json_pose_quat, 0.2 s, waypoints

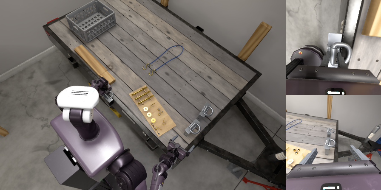R 481 -268 1028, 91 3 -40, 12 -97 21, 110. L 380 467 763, 1 0 -100, 100 1 1, 24. Base. Camera 24 -301 2246, 35 33 -88, 74 -68 4
{"right": {"position": [0.481, -0.268, 1.028], "rotation": [0.053, 0.831, 0.109, 0.543], "gripper": 0.110}, "left": {"position": [0.380, 0.467, 0.763], "rotation": [0.002, 0.704, 0.710, 0.002], "gripper": 0.024}, "base": [0.000, 0.000, 0.000]}

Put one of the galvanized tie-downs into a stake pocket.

{"right": {"position": [0.480, -0.269, 1.028], "rotation": [0.053, 0.831, 0.108, 0.543], "gripper": 0.070}, "left": {"position": [0.379, 0.467, 0.764], "gripper": 0.050}}
